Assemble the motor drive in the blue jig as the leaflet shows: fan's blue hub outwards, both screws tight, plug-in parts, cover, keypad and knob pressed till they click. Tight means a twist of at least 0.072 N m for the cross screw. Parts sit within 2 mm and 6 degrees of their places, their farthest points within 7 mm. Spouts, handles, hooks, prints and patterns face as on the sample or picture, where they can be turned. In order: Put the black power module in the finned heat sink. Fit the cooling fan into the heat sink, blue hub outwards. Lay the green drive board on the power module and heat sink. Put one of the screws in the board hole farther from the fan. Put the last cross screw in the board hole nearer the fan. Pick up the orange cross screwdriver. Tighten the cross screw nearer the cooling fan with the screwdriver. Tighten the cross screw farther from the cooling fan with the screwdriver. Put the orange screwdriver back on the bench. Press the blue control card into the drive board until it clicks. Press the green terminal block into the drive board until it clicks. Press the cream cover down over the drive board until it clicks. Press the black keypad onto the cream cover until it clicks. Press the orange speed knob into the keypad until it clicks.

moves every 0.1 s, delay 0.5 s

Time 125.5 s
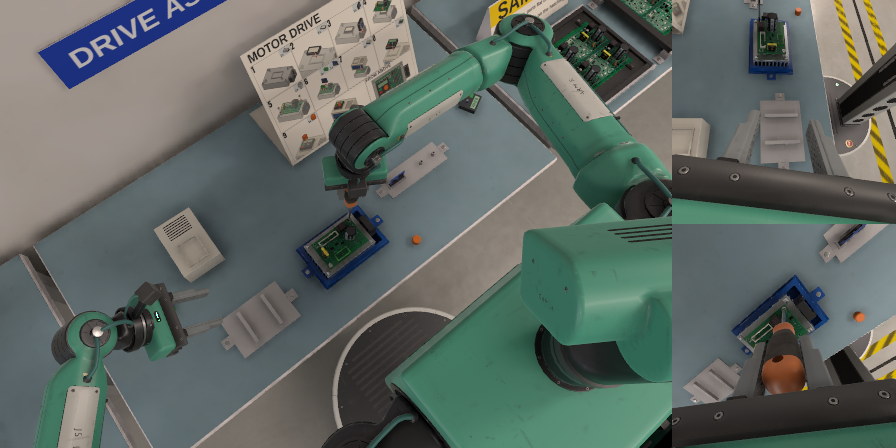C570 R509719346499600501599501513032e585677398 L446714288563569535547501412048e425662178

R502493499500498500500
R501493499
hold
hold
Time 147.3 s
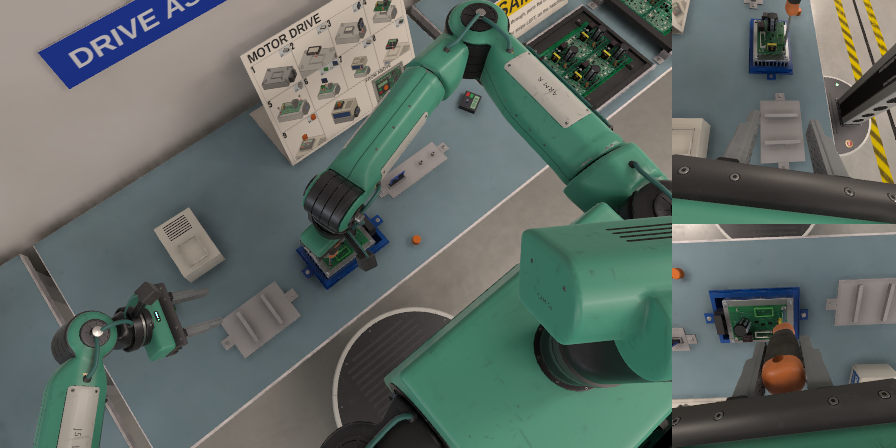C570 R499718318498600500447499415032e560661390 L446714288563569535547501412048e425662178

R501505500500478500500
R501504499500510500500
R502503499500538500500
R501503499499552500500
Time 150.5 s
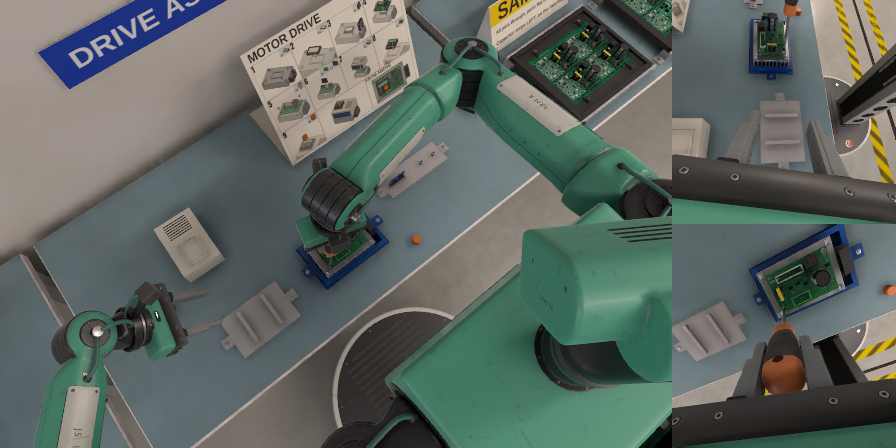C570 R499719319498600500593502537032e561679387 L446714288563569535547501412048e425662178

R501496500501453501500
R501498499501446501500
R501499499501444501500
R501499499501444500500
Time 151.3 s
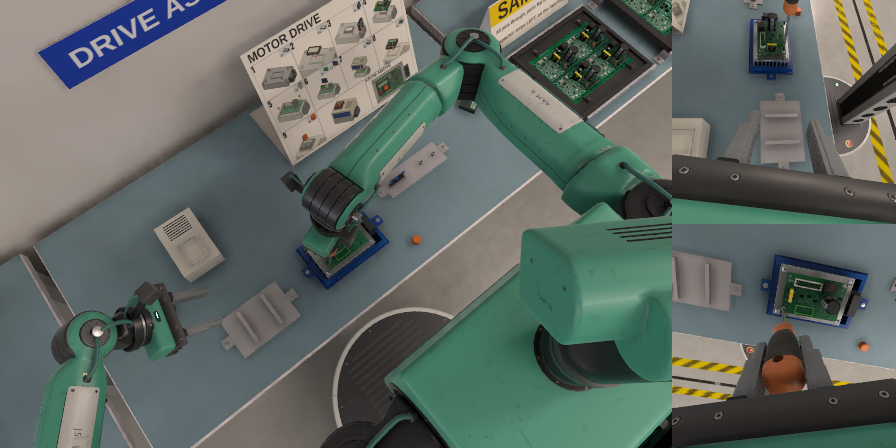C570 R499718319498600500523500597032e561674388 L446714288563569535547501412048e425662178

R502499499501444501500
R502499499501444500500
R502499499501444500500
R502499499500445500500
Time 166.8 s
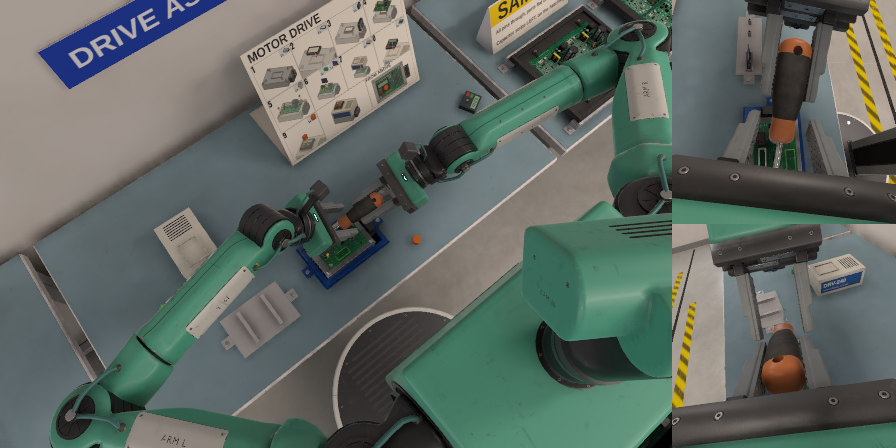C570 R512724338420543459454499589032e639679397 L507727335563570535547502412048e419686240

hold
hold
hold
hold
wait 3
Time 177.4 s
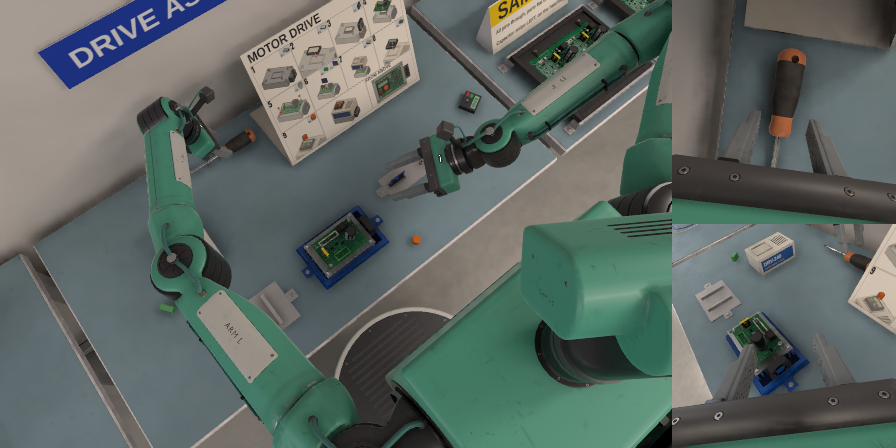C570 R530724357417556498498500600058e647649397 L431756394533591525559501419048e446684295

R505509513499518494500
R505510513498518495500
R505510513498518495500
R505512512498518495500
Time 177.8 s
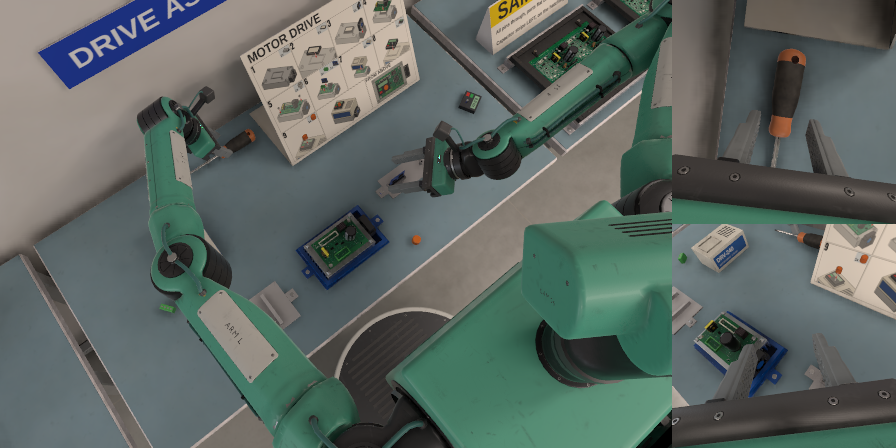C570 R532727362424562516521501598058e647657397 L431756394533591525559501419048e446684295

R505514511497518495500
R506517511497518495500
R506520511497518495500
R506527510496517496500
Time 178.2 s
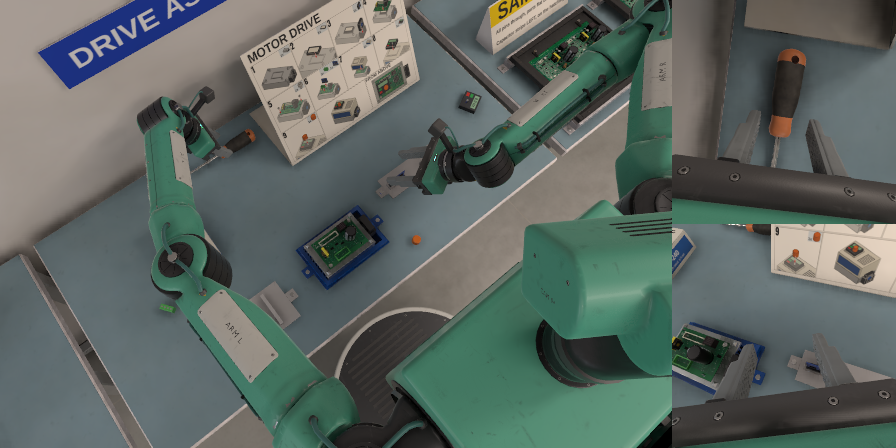C570 R534732368436569533547501588058e641661399 L431756394533591525559501419048e446684295

R505532509497515497500e482516502
R503529505498509498500
R501520501499504499500
R501510499
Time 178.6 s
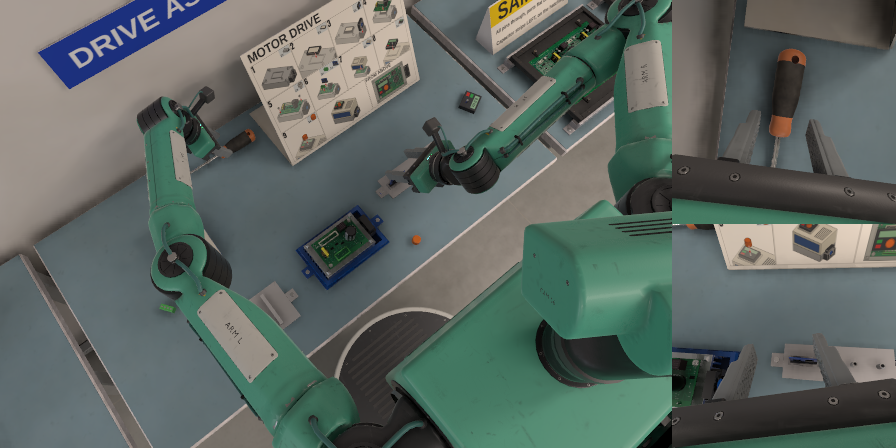C570 R536740374451575545569501573058e632666401 L431756394533591525559501419048e446684295

hold
hold
hold
hold
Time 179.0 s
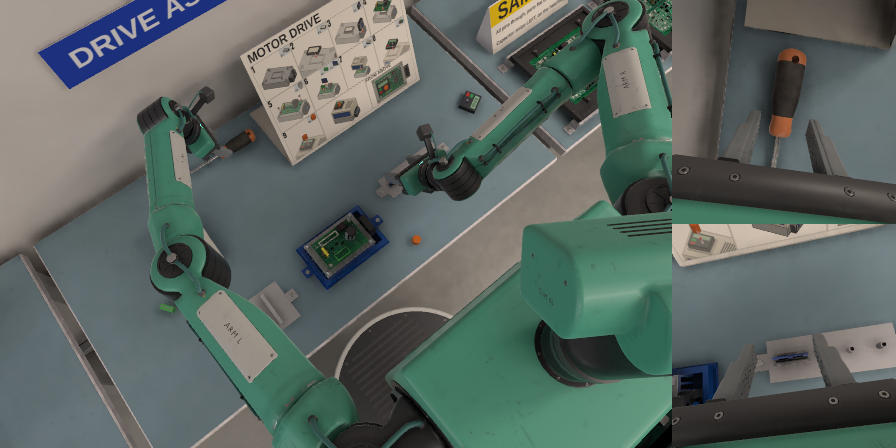C570 R537752377461578549579501561058e627673401 L431756394533591525559501419048e446684295

hold
hold
R501499500
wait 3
R500507499
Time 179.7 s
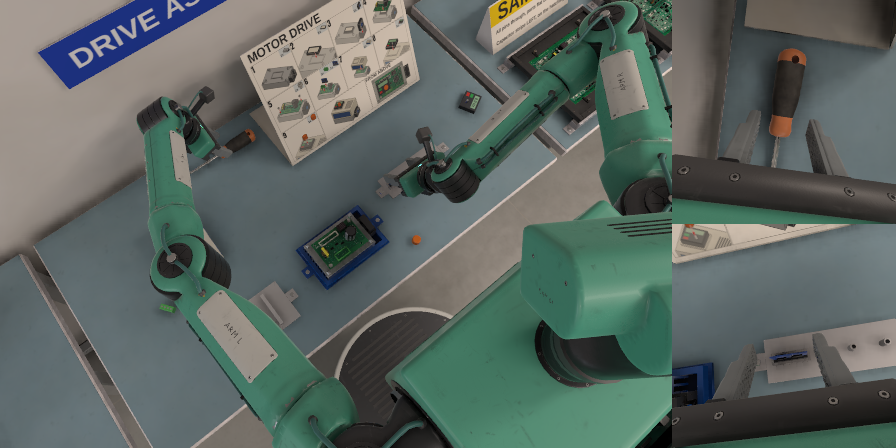C570 R538753377461578549579501561058e627673401 L431756394533591525559501419048e446684295

R500514499500500499500
R500516499
R500514499
R500508499
R500502498
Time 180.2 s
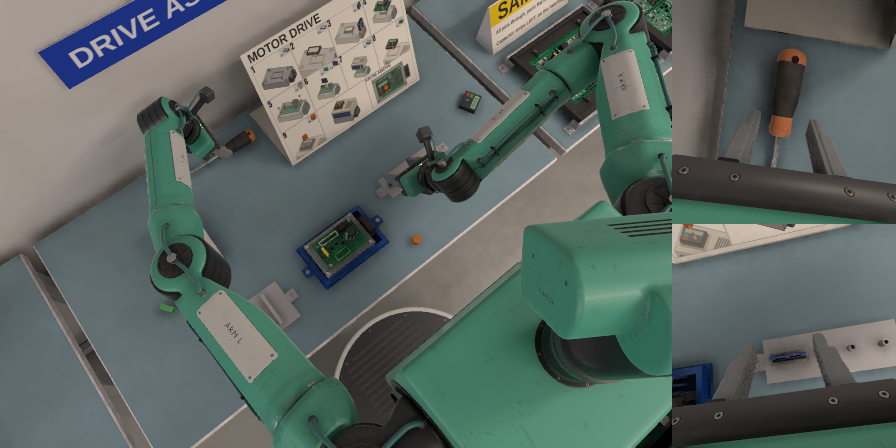C570 R538753377461578549579501561058e627674401 L431756394533591525559501419048e446684295

hold
hold
R500499499501500500472
hold
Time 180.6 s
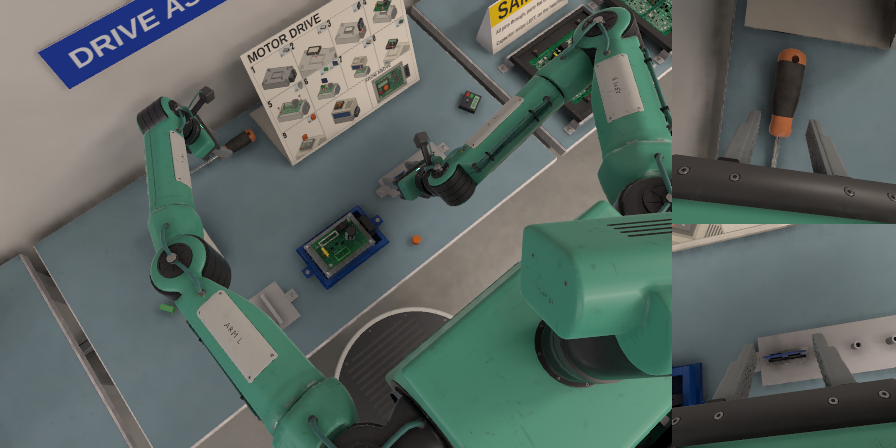C570 R538760377462578549579500561058e626677400 L431756394533591525559501419048e446684295

hold
hold
R500498499
R500491499
R499482498
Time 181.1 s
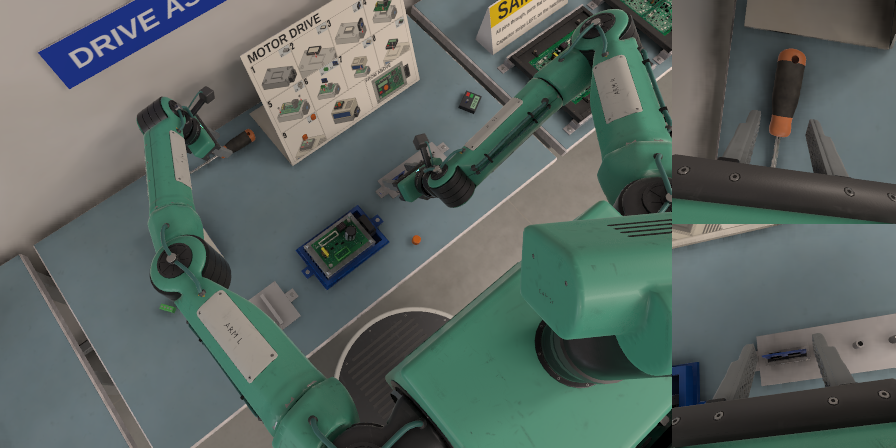C570 R538760377462578550579500561043e626677400 L431756394533591525559501419048e446684295

R493471491
R485465483
R476466475e462490506
R469470470
R465475466
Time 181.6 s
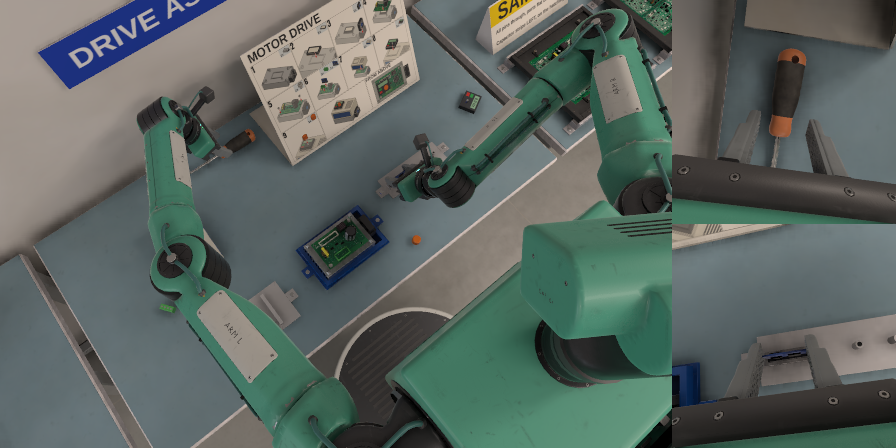C570 R538756377462578550579500561043e626675401 L431756394533591525559501419048e446684295

R465481464
R464486463
R463490462
R462495462
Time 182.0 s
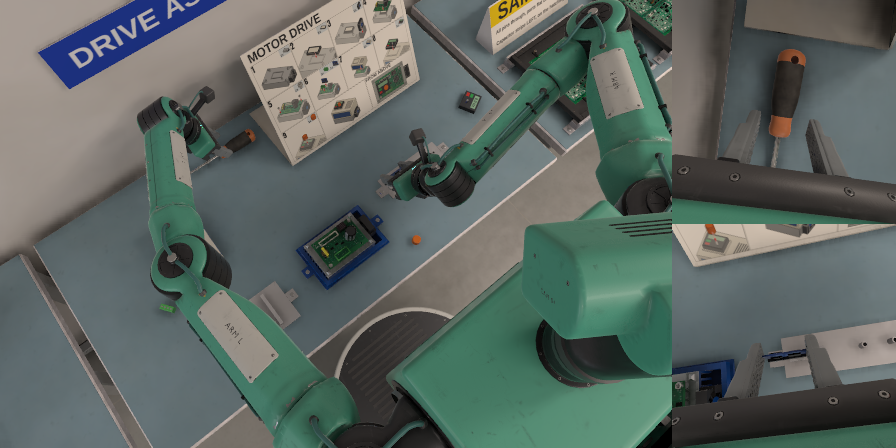C570 R530744369461578549579500561043e612672403 L431756394533591525559501419048e446684295

R463502463
R468511466
R474518472
R485520483
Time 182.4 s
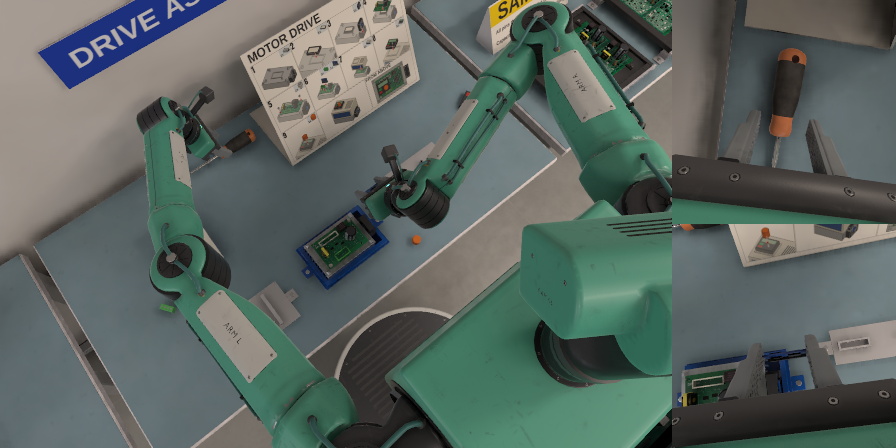C570 R514736354462578550579500561043e585675399 L431756394533591525559501419048e446684295

R494517493
R499509498
hold
hold
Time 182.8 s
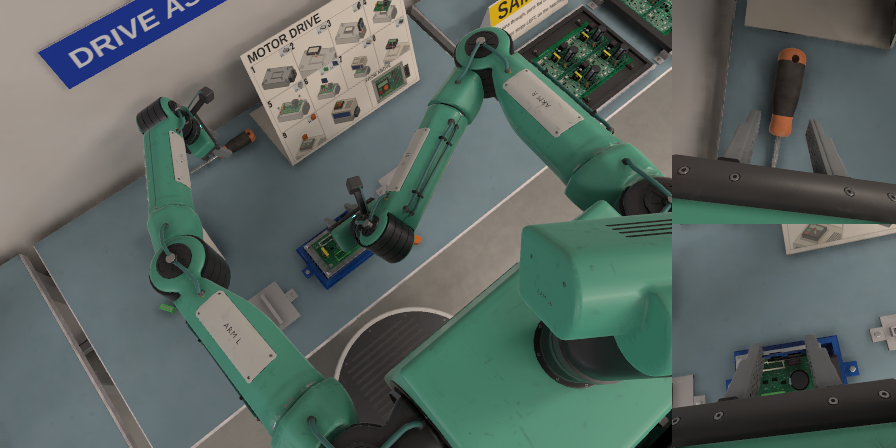C570 R499739339462578550579500561043e565682389 L430756393533591525559501419048e446684295

hold
hold
hold
R502500500
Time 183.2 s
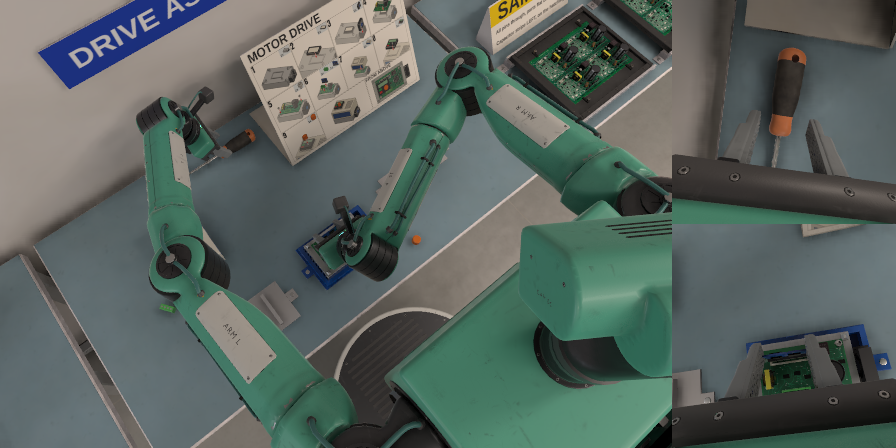C570 R496745336462578550579500561043e563685387 L431756394533591525559501419048e446684295

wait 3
R502503499
R502506499
R502506499499499501500
R501505499
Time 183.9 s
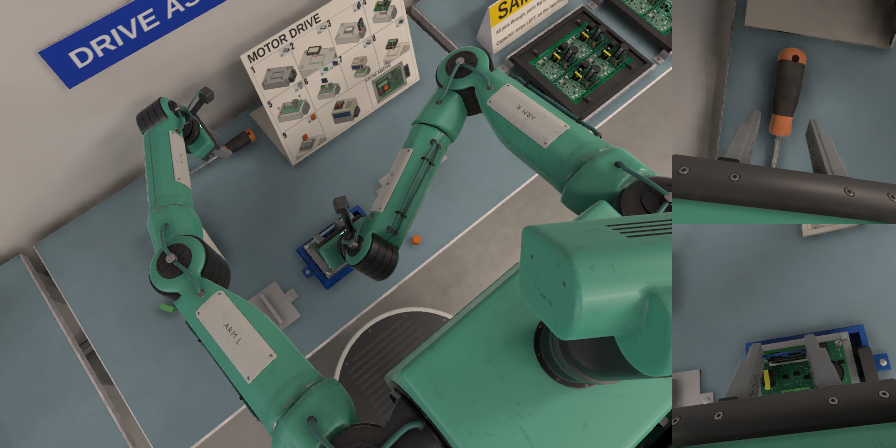C570 R496745336462578549579500561043e564685387 L431756393533591525559501419048e446684295

R501502499500500500500
R501501500
hold
hold
R501502500
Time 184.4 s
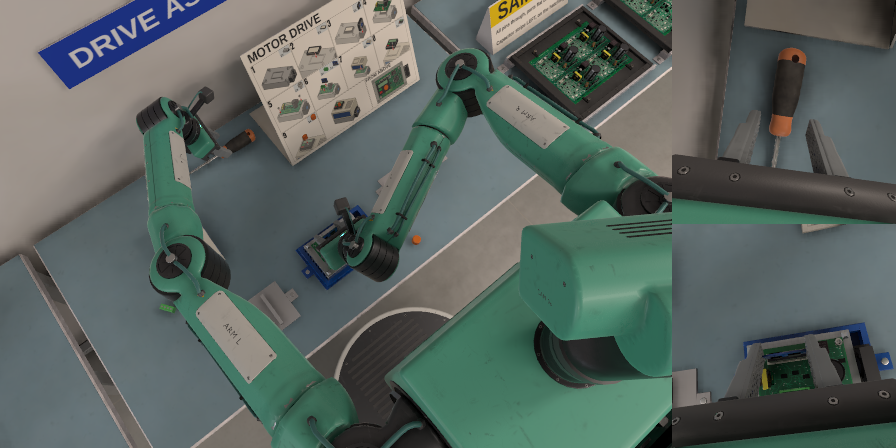C570 R497748336461578549579501562043e565687387 L431756393533591525559501419048e446684295

R501504500
R501505500
R501508500
R501509501
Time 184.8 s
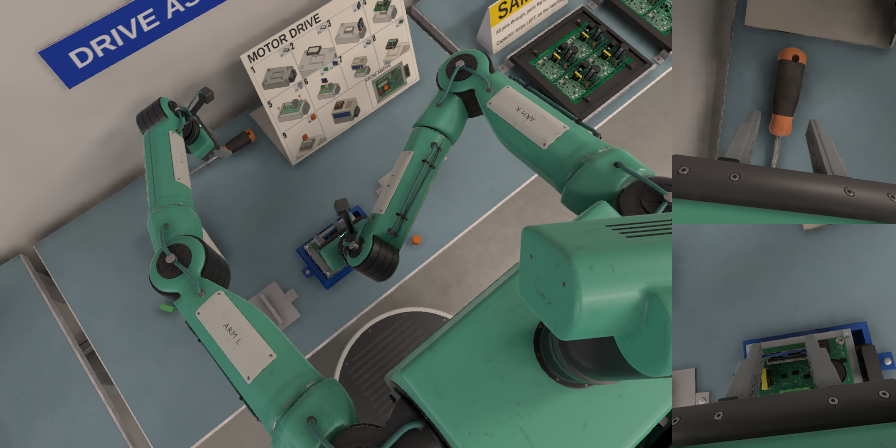C570 R496748336461578549579501562043e564687387 L430756393533591525559501419048e446684295

R501511501
hold
hold
R501508501
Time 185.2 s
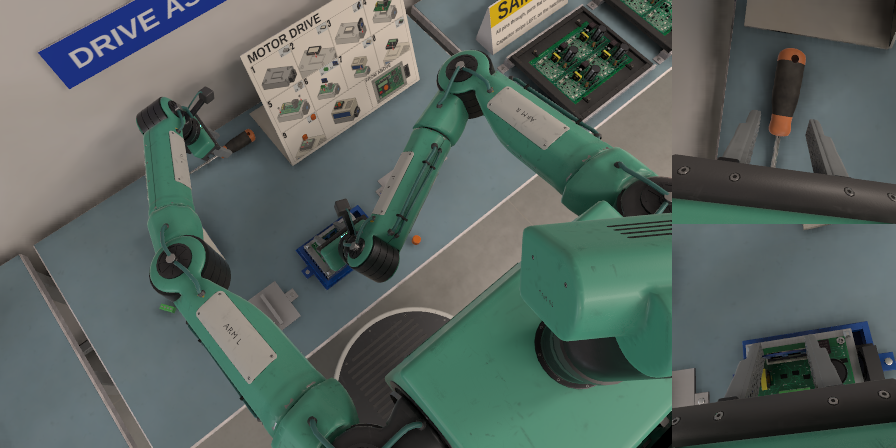C570 R496749336461578549579501562043e564687386 L431756393533591525559501419048e446684295

R501505500e500498501
R501503500
R502500500
hold
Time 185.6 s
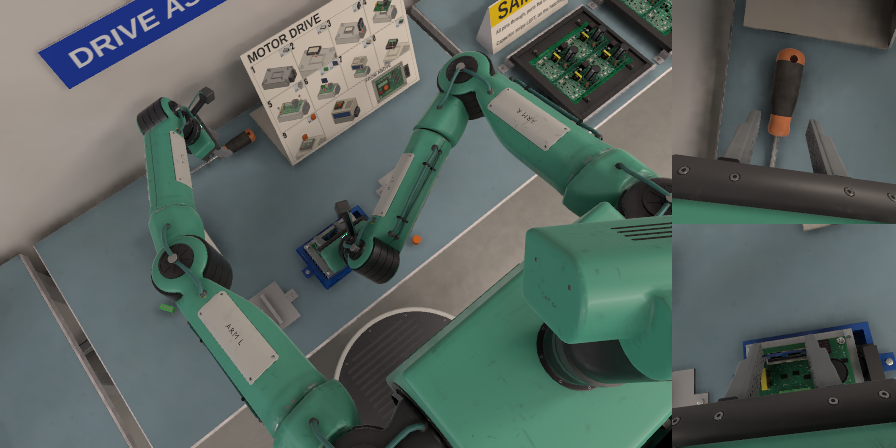C570 R496749336460577550579501562043e564688386 L431756393533591525559501419048e446684295

hold
hold
hold
R501500500499500500510
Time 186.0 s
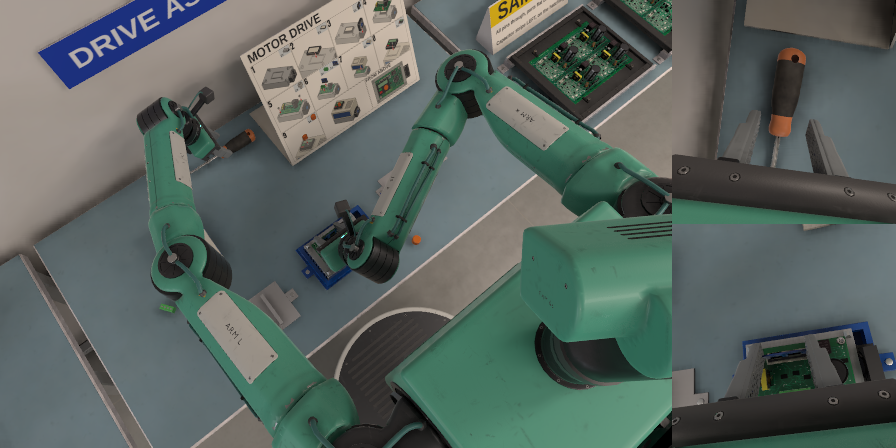C570 R496749336461577550579501562043e564687386 L431757393533591525559501419048e446685295

R502500500499500500506
hold
R501499499
R500498499
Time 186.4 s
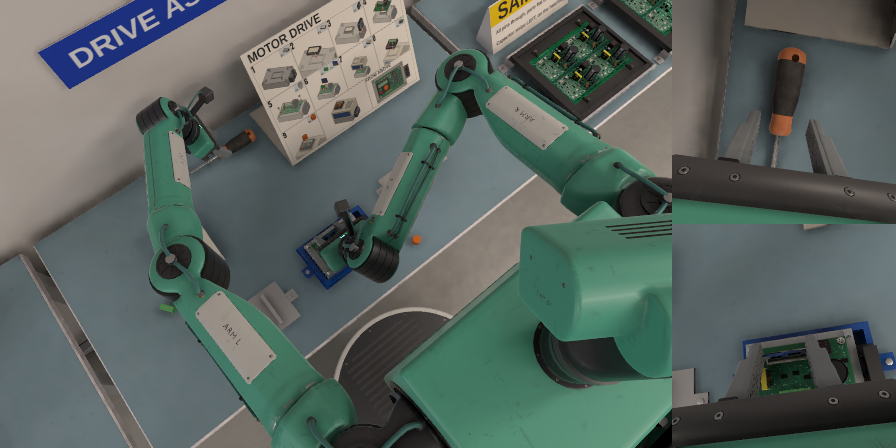C570 R496749336461578549579501562043e564687386 L430756393533591525559501419048e446684295

R500493499
R501487499
R501485499
R501486500
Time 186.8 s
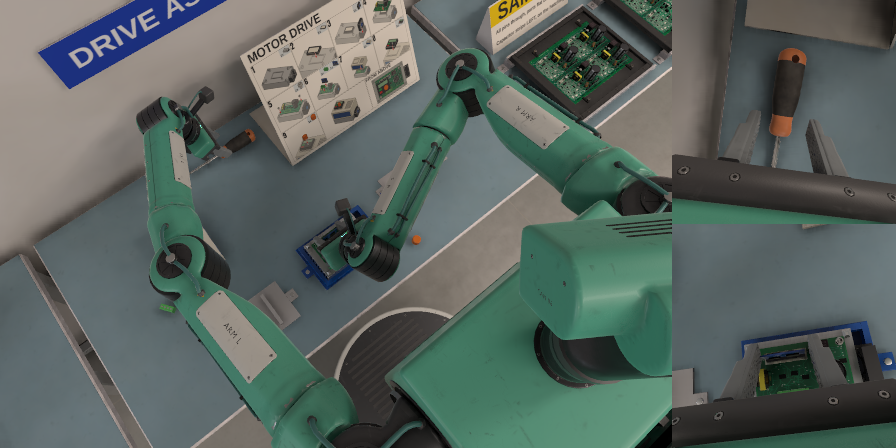C570 R497749336461578549579501562049e564686387 L431756394533591525559501419048e446684295

R501491500
hold
R501499499
hold
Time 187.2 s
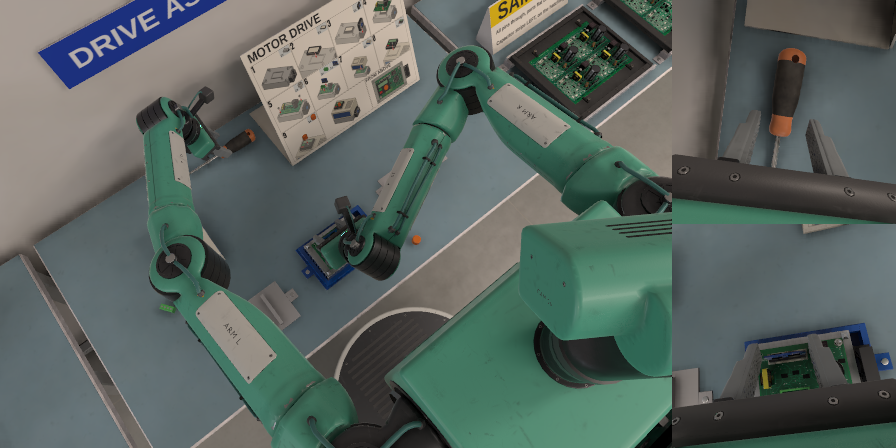C570 R497745336461578549579501562049e564684387 L431756393533591525559501419048e446684295

R501499500 L502497498500500500481
R503494504500499500500 L501490497500499500500
R507490510500497500500 L500481494501497500500
R513491522501493500500 L498474487501492500500
R519494533501489500500 L496471479501486499500
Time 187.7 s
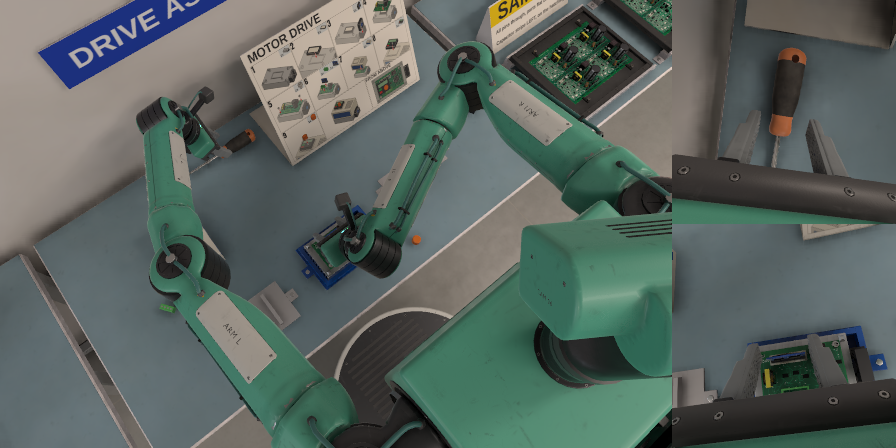C570 R497743336461578549579501562049e564683388 L431756393533591525559501419048e446684295

R523498540500487500500 L495474474501483498500
R524501542500486501500 L495480473501482498500
R525503543501486501500 L495485473501481498500
R525503544501486501500 L494487473502481498500
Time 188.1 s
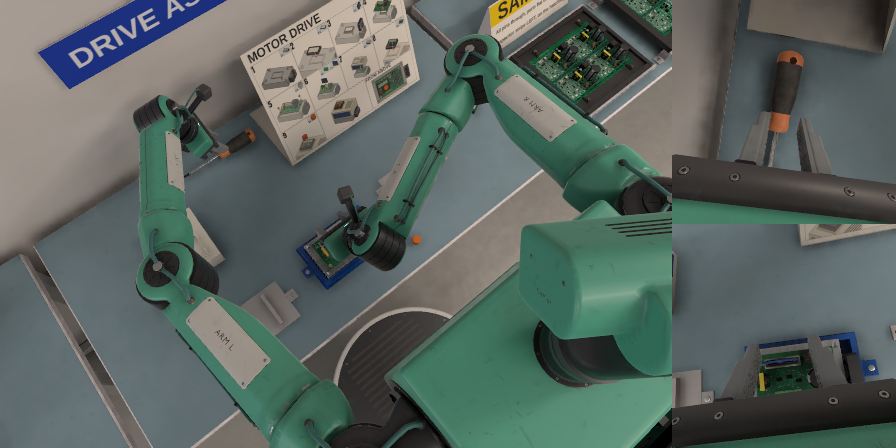C570 R499740341458578547575501566049e570679392 L430750391531591528564502423029e438682287

R524504543500486501500 L493489472502482499500
R524504542500486500500 L493491472502482499500
R523503540500487500500 L493493473502481499500
R521502536500488501500 L493494473502481499500
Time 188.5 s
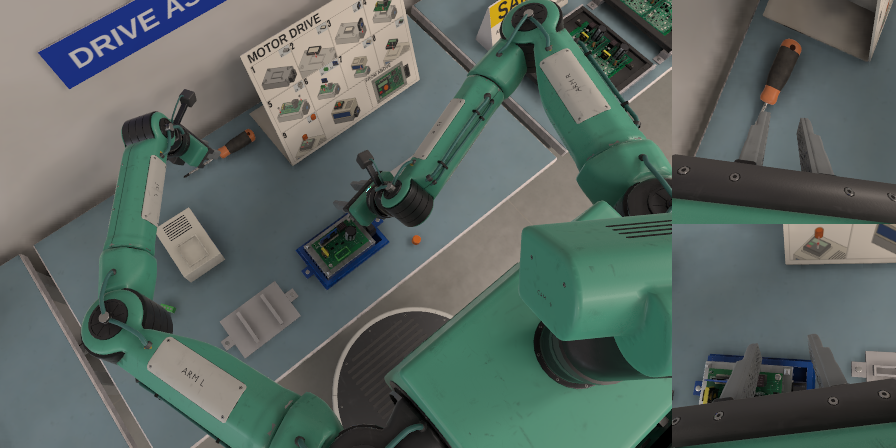C570 R510740362448577537558500581049e598669402 L427741379523589539584501446029e424678268

R515501527500491501500 L493495473502482499500
R510500517500494500500 L493496472501482499500
R504499507 L492497472501481499500
R501499501 L492498472502481500500
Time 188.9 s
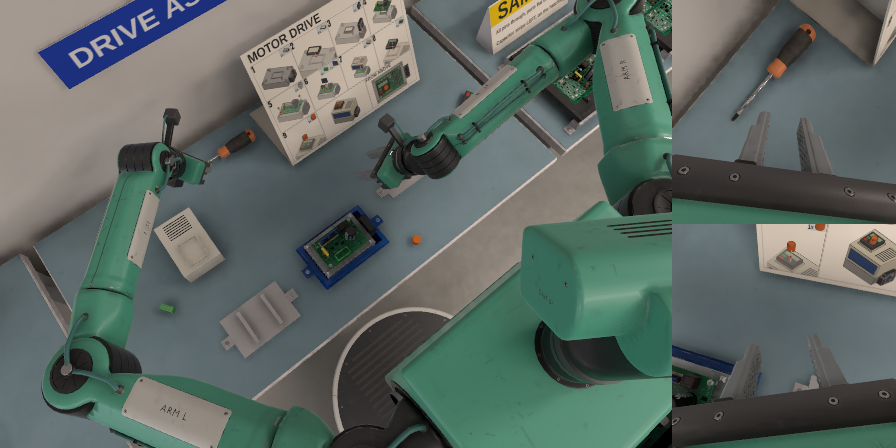C570 R519742378442577527543500590049e626660403 L424738368514588546595502468029e418674251

L492499472502481500500
L493499472502481500500
L493499472502481500500
L492500471502481500500
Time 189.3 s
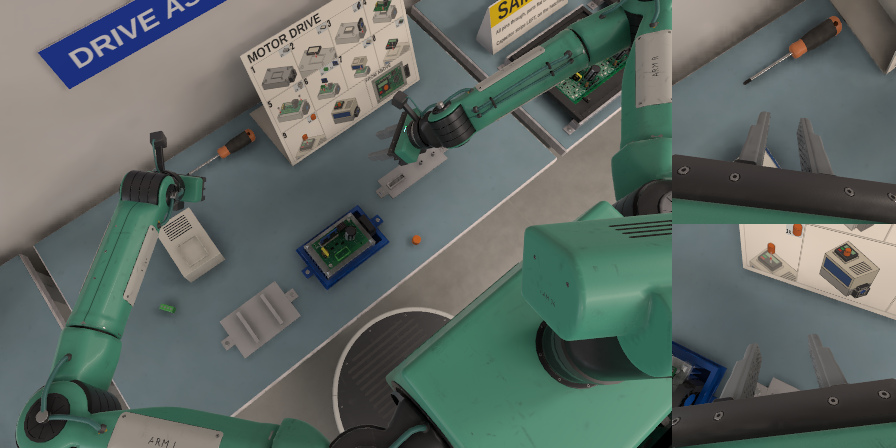C570 R524742387439577521533500594049e635656401 L421736357501586551600501496029e415672237

L492501471502481501500e500498479
L492501471502481501500e501499482
L493502471501482501500
L493503471501482501500
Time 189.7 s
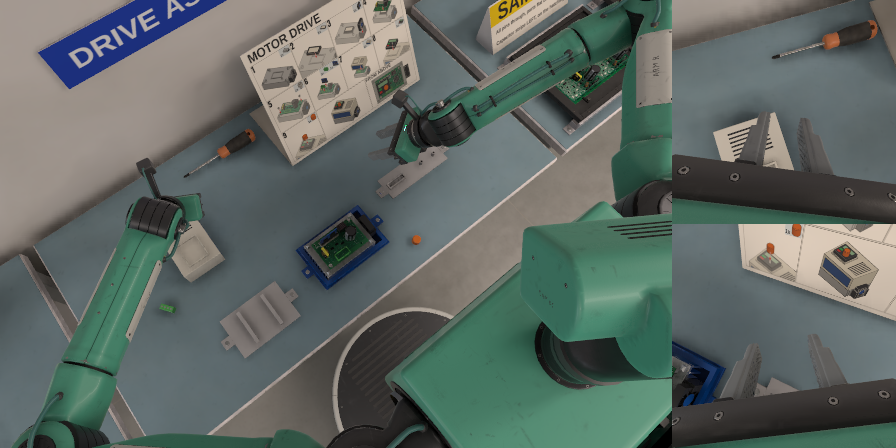C570 R524742387440577521533500594049e635656401 L418736345486584552597501524029e414672226

L492504470502481501500
L492505470502481501500
L492505470501481502500
L493507470501481502500
